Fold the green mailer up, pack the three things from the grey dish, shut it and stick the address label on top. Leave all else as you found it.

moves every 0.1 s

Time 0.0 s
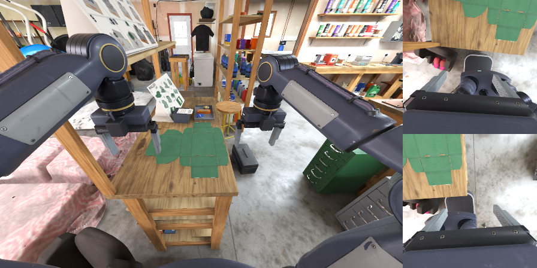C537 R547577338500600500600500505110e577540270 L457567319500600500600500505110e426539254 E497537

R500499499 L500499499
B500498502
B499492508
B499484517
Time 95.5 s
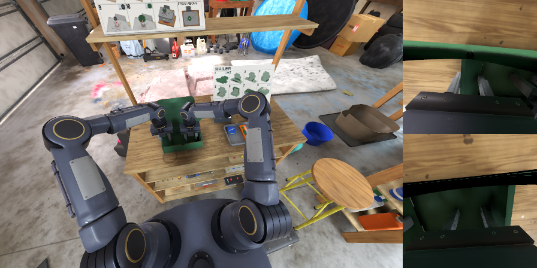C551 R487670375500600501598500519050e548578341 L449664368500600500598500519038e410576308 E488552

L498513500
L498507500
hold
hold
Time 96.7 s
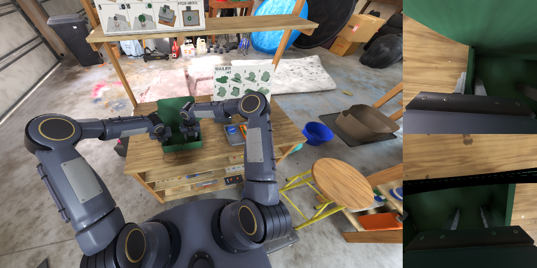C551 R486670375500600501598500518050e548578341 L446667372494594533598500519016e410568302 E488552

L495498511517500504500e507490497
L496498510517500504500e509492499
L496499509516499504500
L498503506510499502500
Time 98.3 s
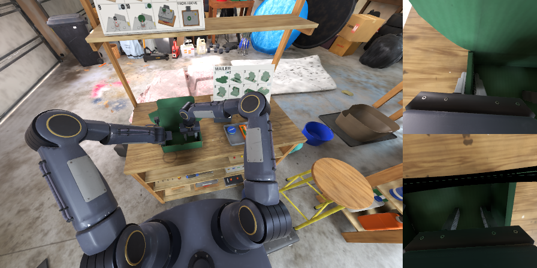C551 R486670375500600501598500518050e548578341 L444667377486581557598505517016e414565303 E488552

L492509499500498506500
hold
L491509498500497506500
L490509498500497507500
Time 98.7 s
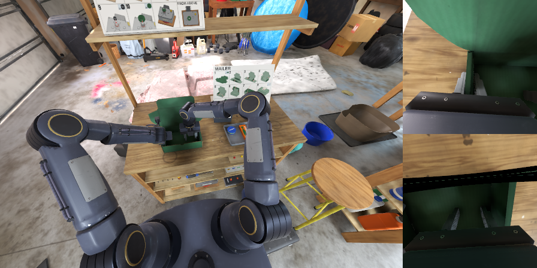C551 R486670375500600501598500518050e548578341 L444667377484581557598507516017e415565303 E488552

hold
L491511498
L492513498
L493515499500497503500
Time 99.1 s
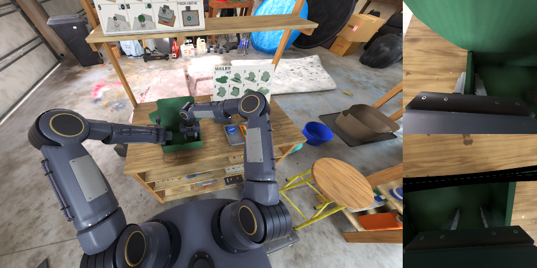C551 R486670375500600501598500518050e548578341 L444667377483581556598509516017e415565304 E488552

L493517499
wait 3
L493513499
L493510499
L493508499
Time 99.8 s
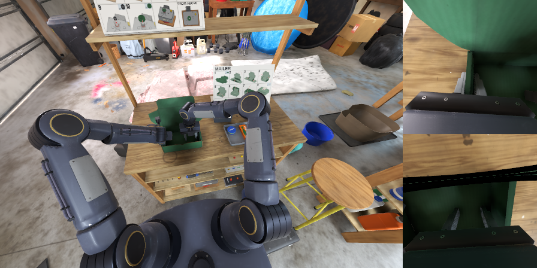C551 R486670375500600501598500518050e548578341 L444667377483581556598508517017e415565304 E488552

L493506499
L492506499
L492506499500497505500
L491506499500497506500
hold
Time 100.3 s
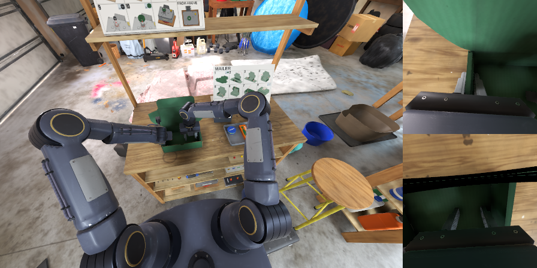C551 R486670375500600501598500518050e548578340 L444667376482581555598510517017e416565304 E488552

L492506499501498505500
L491506499500498505500
L491506499500498505500
L491506499501498506500
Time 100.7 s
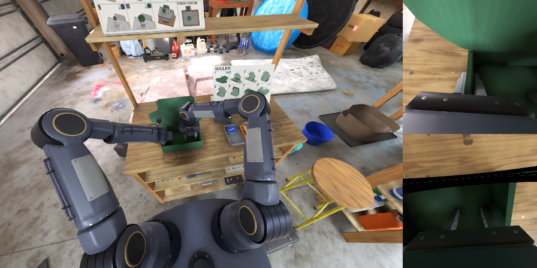C551 R486670375500600501598500518050e548578340 L443668376479581555598513518017e417565304 E488552

L491506499
L491506499501498504500
L491509499
L492512499501498502500
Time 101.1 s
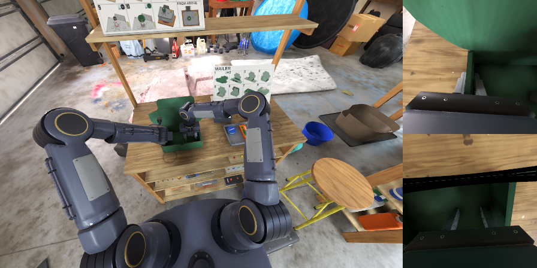C551 R486670375500600501598500518050e548578341 L443668376478581555597515517017e417565305 E488552

L493514499501498501500
L494516499501498500500
hold
L494515499
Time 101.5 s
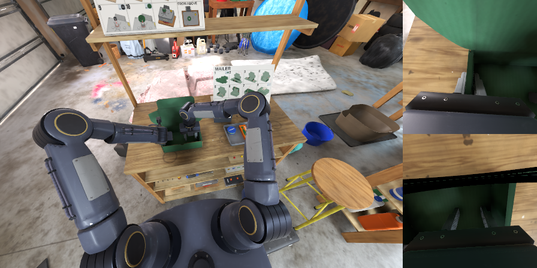C551 R486670375500600501598500518050e548578341 L443668377479581555598512518016e416566305 E488552

hold
L494515499501499502500
hold
hold
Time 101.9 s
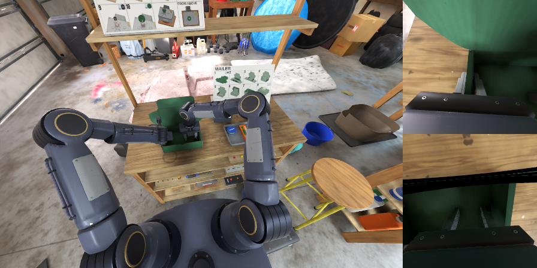C551 R486670375500600501598500518050e548578341 L443668377479581555598512518016e417565305 E488552

L498506500502498497510
R501511498 L501496500502498493514
R501492498 L502485498496498493500
R502470498 L502473495488499494500
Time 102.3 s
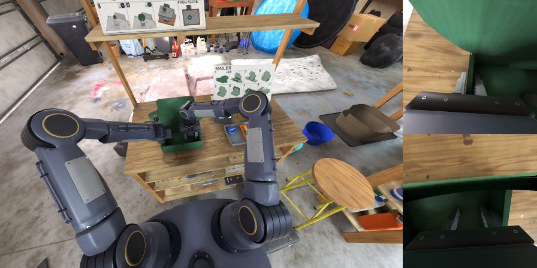C552 R487667374500600500598500518050e549577339 L444664375485586550598505521025e415563300 E488552

R505450499e512478488 L504467491484500494500
R511446499500500501508e516478487 L503468488483500494516
R527462502e523482488 L501472489482501494500
R542479505e530486488 L498475490484503495500
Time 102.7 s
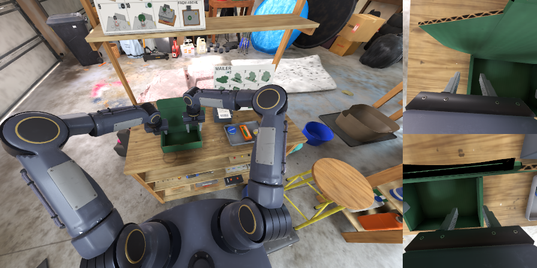C552 R495649375499600500598501519058e556568333 L444651371494596527598501519046e411561295 E488552

R552491506e534491488 L497480491490509496500
R555496506500499500500e535494487 L496484493497515498500
R554499506e532496487 L493488494501518499500
R555500507e530497486 L492489494502519499500
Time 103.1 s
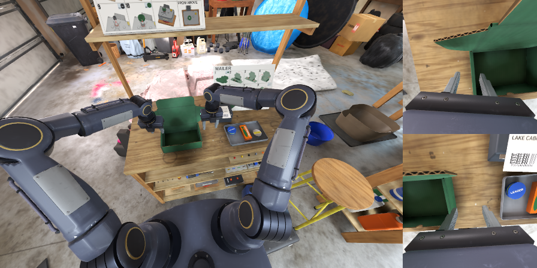C552 R518647378498600500598501520058e571564327 L442645368502597523600499497046e405560291 E488552

R554501507e527498486 L491490494502519499500
R555500506e526499486 L491490493501520499500
R554500506e524499487 L490489493501519499500
R554500506e522500488 L490490493502519499500
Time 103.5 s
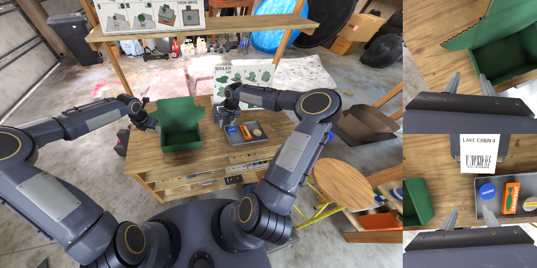C552 R541647381498600500598502519058e582563321 L438640366510597523595498469046e399561285 E488552

R554500507e520502488 L490490493502519499500
R554499507e518504489 L490490493501519499500
R554499507e517504490 L489489494501519499500
R551504506e516507494 L489490494501519499500
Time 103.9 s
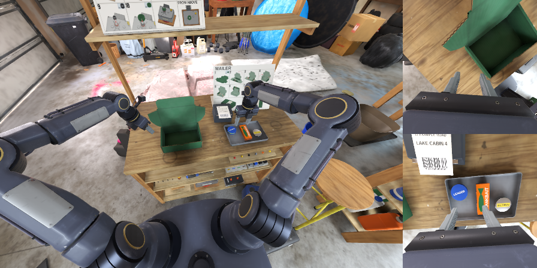C552 R564647385498600500598502519058e591563315 L433635363518596521582497443046e394563280 E488552

R538521504e513513501 L490490494502519499500
R521535502500499499500e509517508 L490490493502519499500
R509526500e505513507 L490490493501519499500
R502509499 L490490494501518499500
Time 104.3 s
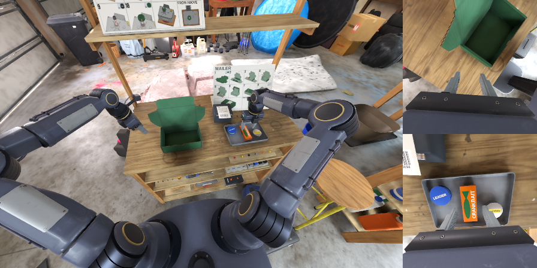C552 R573657386499600500598501520058e595569316 L429631361525595517563498422046e389565277 E488552

L490490493502518499500
R499499499 L489489493502519499500
L489489494501519499500
L490490494501519499500e493511502
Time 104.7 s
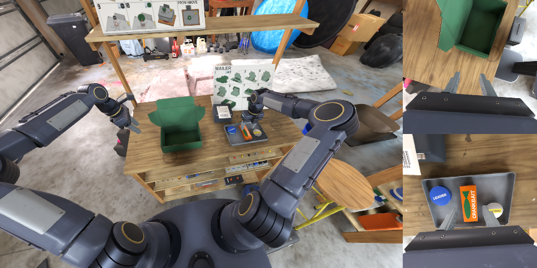C552 R573657386499600500598501520058e595569317 L424626358530595512539499408046e387568276 E488552

L490490493501519499500e493511502
L491490493502517499500
L495493495501511499500
L498498498
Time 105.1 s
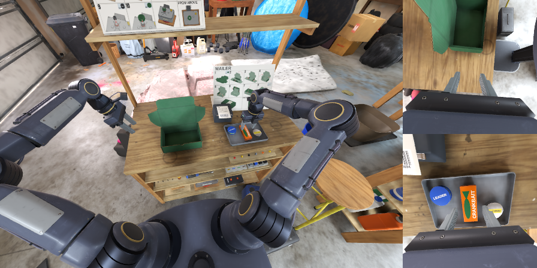C552 R573657386499600500598501520058e595569317 L421623356534594507519500402046e385571276 E488552

hold
L500500499500500500500
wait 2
L500499498
R500499499 L500498497
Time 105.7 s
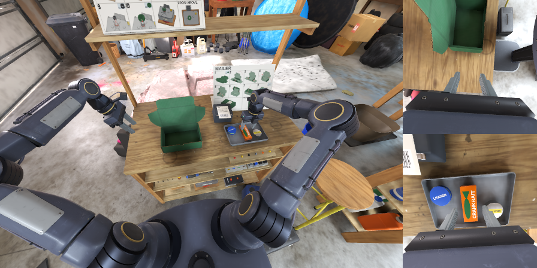C552 R573658386499600500598501520058e595569317 L421623356534594507519500402046e384571276 E488552

hold
hold
hold
R499511498
R499521497500501500500
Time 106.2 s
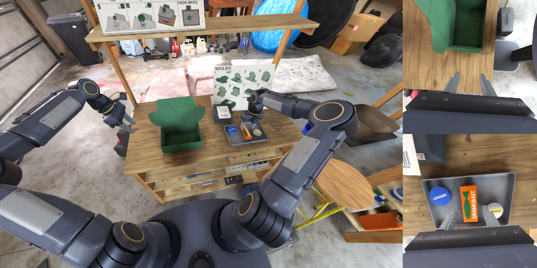C552 R572659386499600500598501520058e595569317 L421623356534594507519500402046e384571276 E488552

R500522497
R500516499
R500514499
R500512499
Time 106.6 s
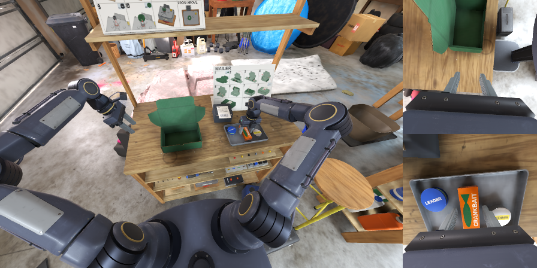C552 R572667386499600500598501519058e596573319 L421623356534594507519500402046e384571275 E488552

R500508499
hold
hold
R500499499501500500476
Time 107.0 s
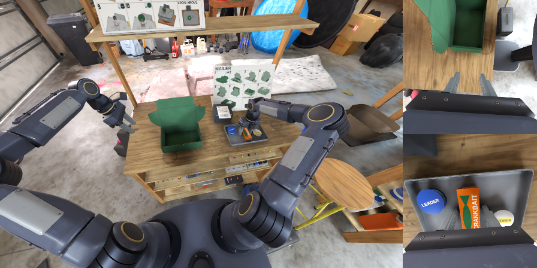C552 R572670385499600500598501519058e596574320 L421623356534594507519500402046e384571276 E488552

hold
hold
hold
hold
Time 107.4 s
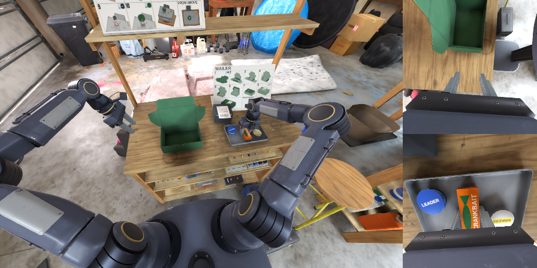C552 R572670385499600501598501519040e596573320 L421623356534594507519500402046e384571275 E488552

hold
hold
R500500499500500500492
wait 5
R499478499
R498457498
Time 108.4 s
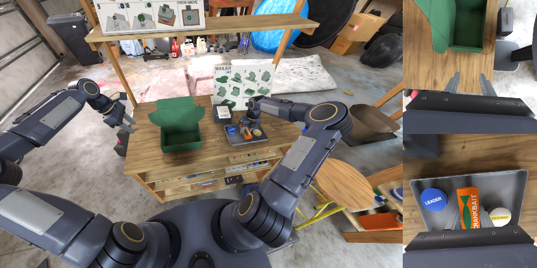C552 R572664385499600501598501519040e595572319 L421623356534594507519500402046e384571275 E488552

R493448498e495480487
R485453497
R472466495
R459480494
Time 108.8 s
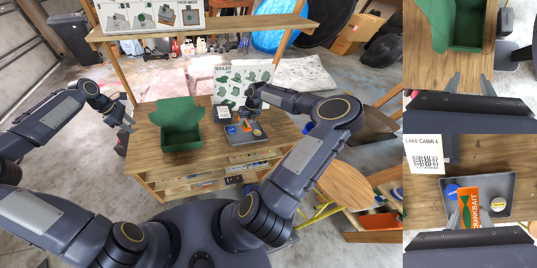C552 R563647384499600501598501519040e592563314 L421623356534594507519500402046e384571276 E488552

R452491493
R451497493
R450499493e484502514
R448499493500500501500
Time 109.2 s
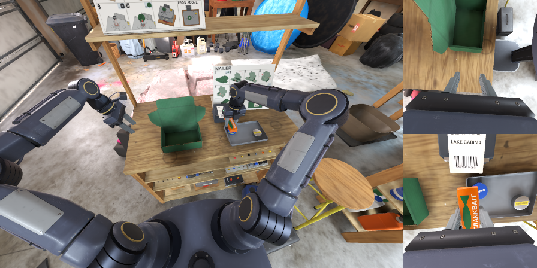C552 R542645381500600500598500519040e584561318 L421623356534594507519500402046e385571276 E488552

R450499493
R450499493
R450499493
R450499493
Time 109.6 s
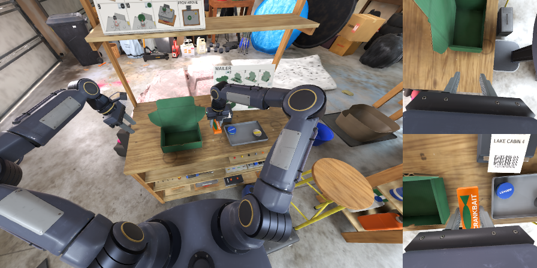C552 R523645379499600500598501519040e575562324 L421623356534594507519500402046e385571275 E488552

R450499493e473508517
R450498493
R451499493
R450499493
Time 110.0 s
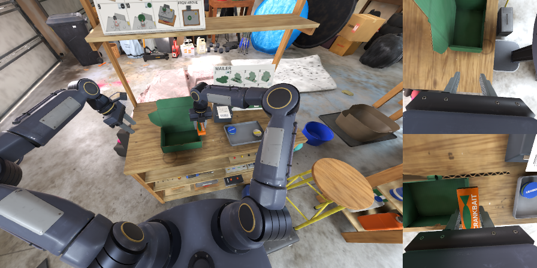C552 R499645376499600500598501519040e562565330 L421623356534594507519500402046e385571275 E488552

R451499493
R450500493e463512511
R452507493e463516511
R458514493
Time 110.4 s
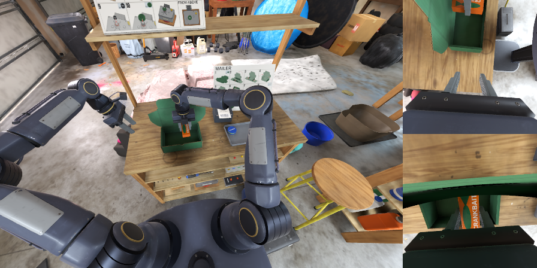C552 R478647373499600500598501519040e546569335 L421623356534594507519500402046e385571275 E488552

R474511494
R493503498
L502499499
hold
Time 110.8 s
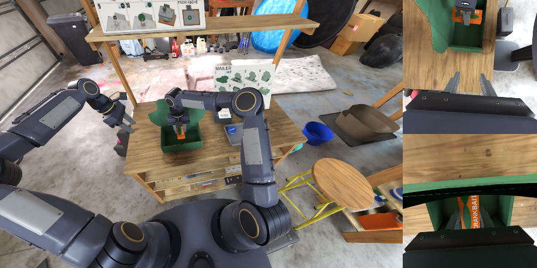C552 R473649373499600500598501519040e541571336 L421623356534594507519500402046e385571275 E488552

R501499499
hold
R501506499
R501519500
R501528501
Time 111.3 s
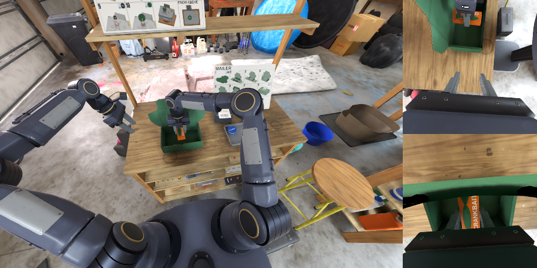C552 R473653373499600501598501519040e540573337 L421623356534594507519500402046e385571276 E488552

R500530500
R500526500500500500500
R501520499
R501514499
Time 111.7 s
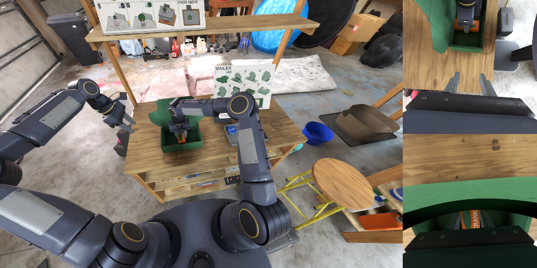C552 R473664373499600500598501519040e539577339 L422623356534594507519500402046e385571275 E488552

R501513499e500510505
R501510500
hold
R501500499
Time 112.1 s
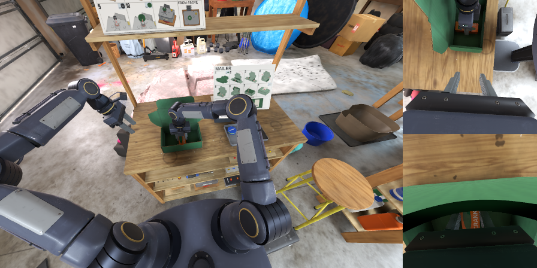C552 R473669373499600500598501519040e538580340 L421623356534594507519500402046e385571275 E488552

hold
hold
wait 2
R501499500
hold
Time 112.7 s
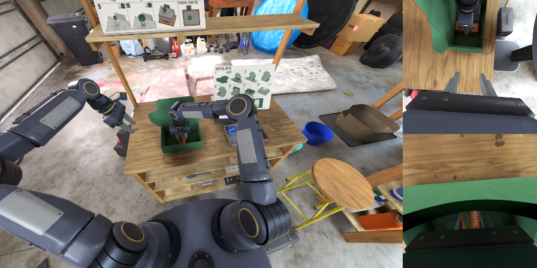C552 R473669373499600500598501519040e539580340 L421623356534594507519500402046e385571275 E488552

hold
hold
R501499499500500500511
hold
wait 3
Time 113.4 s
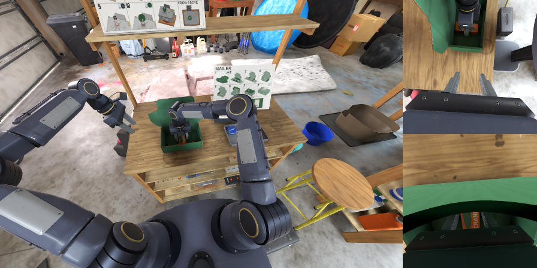C552 R473669373499600500598501519051e538580340 L421623356534594507519500402046e385571275 E488552

hold
R501488499
R501468499
R506453500
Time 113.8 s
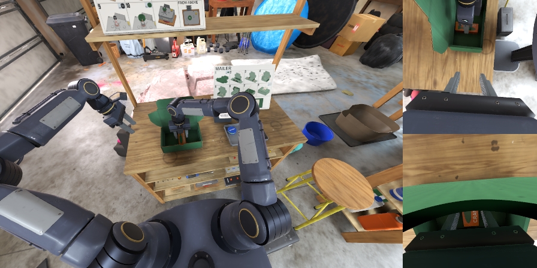C552 R473660373499600500598501519051e539577339 L422623356534594507519500402046e385571275 E488552

R513451500500498500500
R525463501500494500500
R539478503500489500500e533489494
R549489504500487500500e540493495
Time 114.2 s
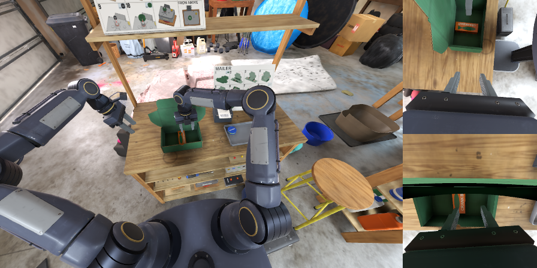C552 R486647374499600500595501530051e549569335 L422623356534594507519500402046e385571276 E488552

R553494504500486500500e540494493
R551496504500486499500e536494491
R551497504500486499500e535496490
R552497504499486500500
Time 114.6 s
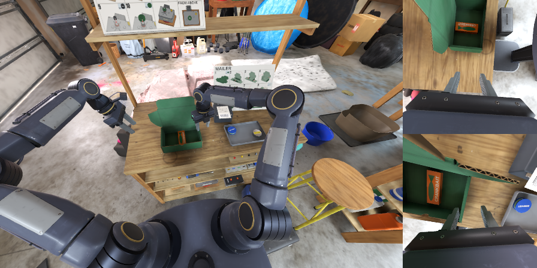C552 R507646377500600500587500550051e566566331 L421623356534594507519500402046e385571275 E488552

R552497504499486500500
R550497505500487500511
R549498507500487500500
R550500511500486499500e525505491
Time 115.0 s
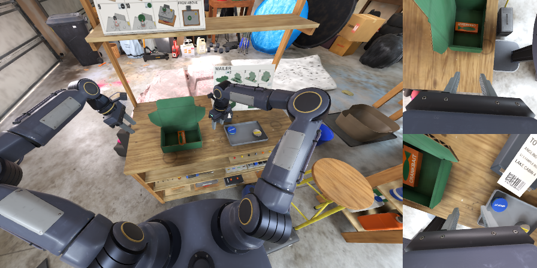C552 R529645380499600500575501566057e579564324 L421623356534594507519500402046e385571276 E488552

R550501515500486499500e523509494
R548503517500486500500
R548504517500486500500
R539514513500486500500
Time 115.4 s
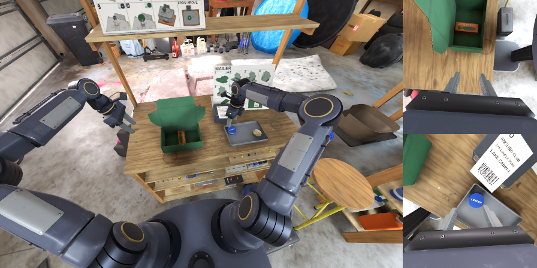C552 R547646386499600499562501579062e588568322 L421623356534594507519500402046e385571276 E488552

R523531508501486499500
R511533504501488499500
R503518500
hold
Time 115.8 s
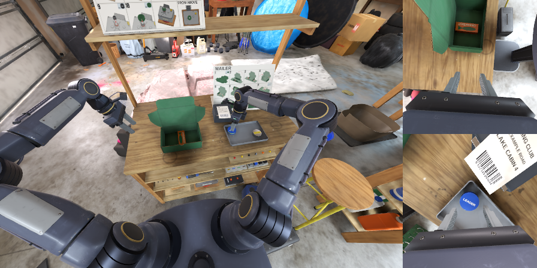C552 R553657389500600500549500587062e591574324 L421623356534594507519500402046e384571275 E488552

R500499498500500500500
R500499499
hold
R499505499500500500505
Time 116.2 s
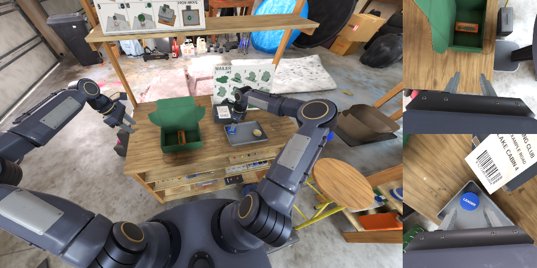C552 R553657389500600500548500587062e591574324 L421623356534594507519500402046e384571275 E488552

R499516499e502511505
R499521499e503513506
R500517499
R500512499
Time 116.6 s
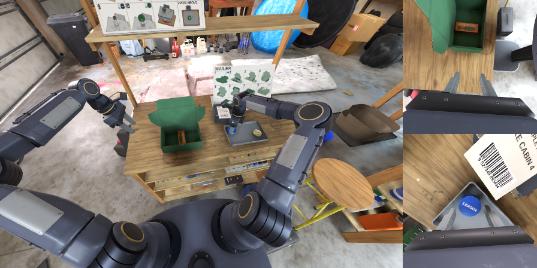C552 R553665389500600499548501588067e591578326 L421623356534594507519500402046e384571275 E488552

R501512498
R501509499
hold
R500500499
